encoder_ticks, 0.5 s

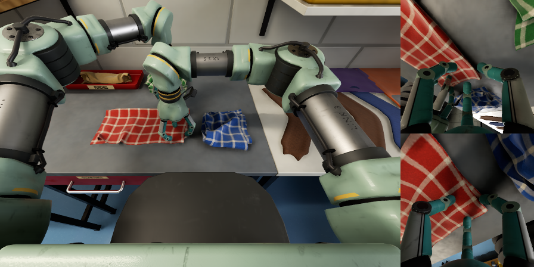R joints 96 2 -91 93 -119 108 38, 434 82 798, -1 0 -100, -95 -32 1, 53, tips 0 -34 147, 30 17 147, -30 17 146. L joints 103 18 -101 66 -104 115 1, 560 106 839, -19 -5 -98, 97 -14 -19, 44, tips 0 30 147, 26 -15 146, -26 -15 146. Torso joints 178. Base. Head 0 52. Camera 102 1 1207, 62 0 -79, 0 -100 0
3137,2068,1013,3102,698,3273,2476,53,0,-34,147,30,17,147,-30,17,146,3216,2252,895,2801,866,3351,2062,44,0,30,147,26,-15,146,-26,-15,146,178,0,0,2048,2047,2634

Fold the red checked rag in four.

3128,2068,1008,3102,693,3266,2478,52,0,-33,147,29,17,146,-30,17,146,3215,2251,894,2798,866,3351,2059,45,0,30,147,26,-15,147,-26,-15,146,178,0,0,2048,2047,2634
